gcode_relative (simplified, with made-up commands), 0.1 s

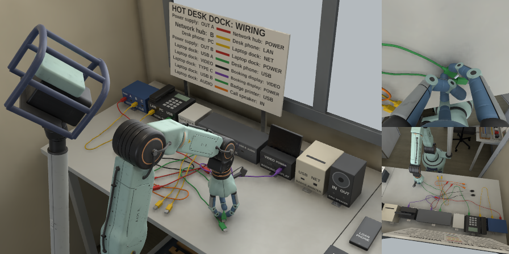R 387 -32 16, -5 -6 -100, -68 -73 8, 23, tips 0 28 102, 12 9 148, -14 5 148. Base. Camera -501 -759 1179, 59 56 -58, 65 -76 -7

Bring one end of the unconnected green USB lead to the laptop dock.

G91 G1 X1.6 Y-0.2 Z8.0 A0.0 B0.0 C0.5 S8.0
